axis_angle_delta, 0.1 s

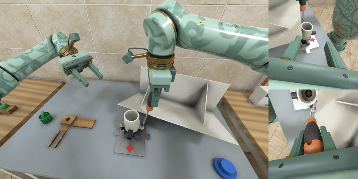R 471 -16 231, -1 0 -100, 99 10 -1, 33. L 528 213 249, -45 -77 -45, -87 50 1, 54. Base. Head 8 39. Camera 193 12 487, 77 10 -63, 13 -99 0

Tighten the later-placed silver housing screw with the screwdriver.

right position: -0.4 0.1 -0.3; rotation: 0.00 0.01 -1.00 9.5; gripper: 0.0
left position: 0.0 0.0 0.0
base: 0.0 0.0 0.0
